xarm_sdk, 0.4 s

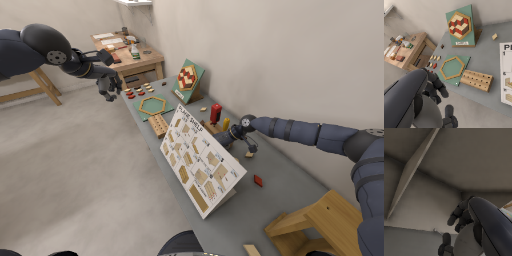R 503 -120 84, 8 5 -100, -18 98 4, 6, tips 18 32 106, 18 62 108, 6 43 74, -10 40 67, -21 39 60. L 548 270 383, 0 0 -100, -100 9 0, 6, tips 18 -32 106, 18 -62 108, 6 -44 74, -10 -40 66, -21 -39 60. Base. Head 0 47. Camera 130 0 669, 68 0 -73, 0 -100 0
right.set_servo_cartesian([502.8, -120.0, 84.1, 178.0, 4.9, -170.0])
right.set_gripper_position(52)
right.move_thumb(17.7, 31.8, 106.4)
right.move_index(18.0, 62.1, 107.8)
right.move_middle(5.7, 43.1, 73.9)
right.move_ring(-9.8, 40.1, 66.6)
right.move_little(-21.4, 39.1, 59.6)
left.set_servo_cartesian([547.8, 270.0, 382.6, 180.0, 0.0, -95.2])
left.set_gripper_position(52)
left.move_thumb(17.7, -31.8, 106.2)
left.move_index(17.9, -62.0, 107.7)
left.move_middle(6.5, -43.5, 74.4)
left.move_ring(-9.6, -40.5, 65.7)
left.move_little(-21.2, -38.9, 59.8)
base.move(0.0, 0.0, 0.0)
head.move(0.0, 47.1)

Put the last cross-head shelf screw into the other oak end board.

right.set_servo_cartesian([512.4, -89.2, 30.9, 177.7, 5.5, -168.4])
right.set_gripper_position(57)
right.move_thumb(17.4, 31.0, 106.6)
right.move_index(18.0, 61.9, 108.0)
right.move_middle(5.6, 43.1, 74.4)
right.move_ring(-9.9, 40.1, 66.7)
right.move_little(-21.2, 39.1, 59.7)
left.set_servo_cartesian([547.6, 269.9, 382.2, 180.0, 0.0, -95.2])
left.set_gripper_position(51)
left.move_thumb(17.3, -32.5, 106.2)
left.move_index(17.8, -62.1, 107.7)
left.move_middle(6.5, -43.5, 74.5)
left.move_ring(-9.6, -40.5, 65.3)
left.move_little(-20.6, -39.0, 59.4)
